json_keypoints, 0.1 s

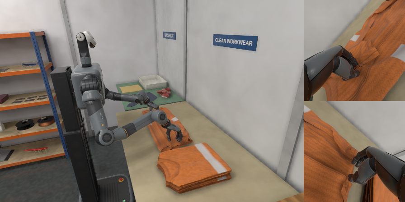R 544 -255 63, -3 0 -100, 100 1 -3, 34, tips 17 21 123, 26 72 125, 6 72 125, -15 72 121. L 531 206 25, 3 -1 -100, -94 34 -3, 12, tips 17 -32 124, 25 -61 125, 6 -59 125, -14 -58 121. Base. Camera 181 -1274 791, 20 90 -38, 97 -24 -6
{"right": {"points": [547.8, -254.9, 183.3, 517.0, -255.6, 64.2, 571.4, -254.9, 62.6], "thumb": [17.1, 21.2, 123.2], "index": [25.8, 72.1, 124.6], "middle": [5.6, 72.1, 124.6], "ring": [-14.8, 72.1, 121.0]}, "left": {"points": [528.1, 207.4, 144.6, 516.3, 211.2, 24.2, 546.5, 200.4, 25.2], "thumb": [16.8, -31.5, 123.8], "index": [24.8, -61.4, 124.8], "middle": [5.6, -58.8, 124.9], "ring": [-13.6, -58.1, 121.4]}, "base": [0.0, 0.0, 0.000]}

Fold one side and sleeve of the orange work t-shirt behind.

{"right": {"points": [547.6, -254.7, 183.5, 516.8, -255.4, 64.4, 571.4, -254.7, 62.7], "thumb": [17.1, 21.3, 123.6], "index": [26.0, 72.7, 124.3], "middle": [5.6, 72.3, 124.7], "ring": [-14.8, 71.9, 120.9]}, "left": {"points": [530.4, 207.0, 144.5, 523.2, 209.2, 24.2, 544.2, 201.7, 24.9], "thumb": [16.8, -36.5, 123.8], "index": [23.8, -56.4, 124.8], "middle": [5.6, -52.8, 124.9], "ring": [-12.6, -52.1, 121.4]}}
